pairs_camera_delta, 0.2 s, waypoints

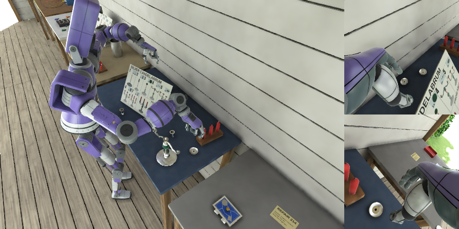R 121 97 1115, 1 72 70, 83 38 -41, 65, tips 15 7 124, 23 87 125, 7 87 125, -10 40 66. L -136 -356 1378, 7 91 42, -99 13 -11, 37, tips 15 -11 124, 15 -82 125, 6 -44 74, -10 -40 66. Base. Camera 1035, -1 -72 -70

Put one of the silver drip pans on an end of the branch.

R: position x=+7 y=+43 z=+44 rotation rx=+0.3 ry=+12.7 rz=+12.5 grip=-1 thumb thumb_x=+0 thumb_y=+0 thumb_z=+0 index index_x=+0 index_y=+0 index_z=+0 middle middle_x=+0 middle_y=-1 middle_z=+0 ring ring_x=+0 ring_y=-1 ring_z=-1 | L: position x=+0 y=+0 z=+0 thumb thumb_x=+0 thumb_y=+0 thumb_z=+0 index index_x=+0 index_y=+0 index_z=+0 middle middle_x=+0 middle_y=+0 middle_z=+0 ring ring_x=+0 ring_y=-1 ring_z=-1 | base forward=+0 left=+0 turn_left=+0.0
